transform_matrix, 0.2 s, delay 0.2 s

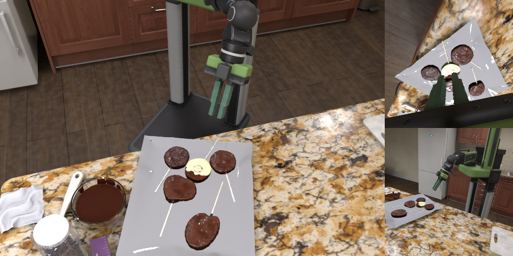R 562 389 148, 46 0 -89, 0 100 0, 14. Camera 1244 687 867, -60 -33 -73, -48 88 0
matrix: -0.886 0.004 0.464 0.562 0.004 1.000 0.001 0.389 -0.464 0.002 -0.886 0.148; gripper: 0.014

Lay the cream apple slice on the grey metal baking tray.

matrix: -0.891 0.004 0.455 0.562 0.005 1.000 0.001 0.389 -0.455 0.003 -0.891 0.160
